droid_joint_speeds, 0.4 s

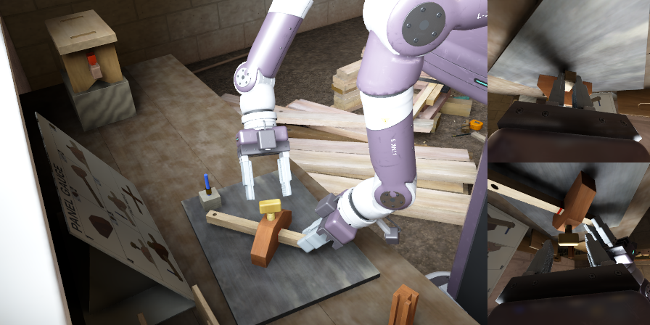R joints 2 33 79 36 67 43 -141, 499 -63 128, 19 62 -76, -98 15 -12, 62. L joints -14 73 12 105 -27 -49 -7, 452 11 46, 44 -46 -77, 73 69 0, 19. Torso joints 842. Base. Camera 742 563 676, -25 -78 -58, -93 36 -9

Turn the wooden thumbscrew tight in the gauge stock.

[-0.33, -0.17, -0.18, 0.15, -1.01, -0.32, -0.12, 0.35, 0.00, 0.00, 0.00, 0.00, 0.00, 0.00, 0.00, 1.00, 0.000, 0.000, 0.000, 0.000]
